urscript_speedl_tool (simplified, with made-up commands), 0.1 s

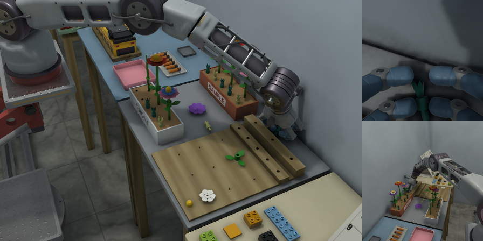R 309 723 831, 26 88 40, 70 11 -70, 14, tips 19 -16 131, 18 14 131, -18 14 131, -18 -14 131. Base. Camera 734, 0 64 77, 100 0 0

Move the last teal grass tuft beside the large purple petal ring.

speedl(in_tool([0.000, 0.000, 0.000, 0.00, 0.00, 0.00]), a=5)
rq_move(237)
set_thumb([0.000, 0.012, 0.000])
set_index([0.000, 0.000, 0.000])
set_middle([0.000, 0.000, 0.000])
set_ring([0.000, 0.000, 0.000])
set_base([0.000, 0.000, 0.00])
